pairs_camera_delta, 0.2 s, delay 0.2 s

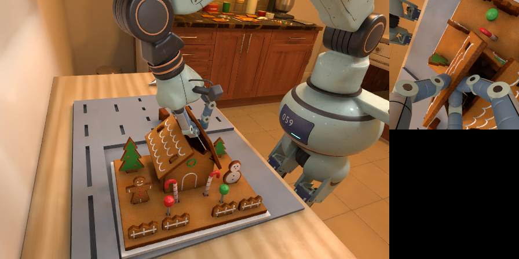R 6 -5 527, 33 67 67, -88 48 -5, 5, tips 0 -13 146, 7 6 143, -7 6 144. Base. Camera 447, 10 -83 -55

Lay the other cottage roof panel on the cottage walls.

position x=-6 y=+2 z=-2 rotation rx=-2.8 ry=-4.6 rz=+6.4 grip=-5 thumb thumb_x=+0 thumb_y=+10 thumb_z=-5 index index_x=-4 index_y=-5 index_z=-3 middle middle_x=+5 middle_y=-5 middle_z=-4 | base forward=+0 left=+0 turn_left=+0.0
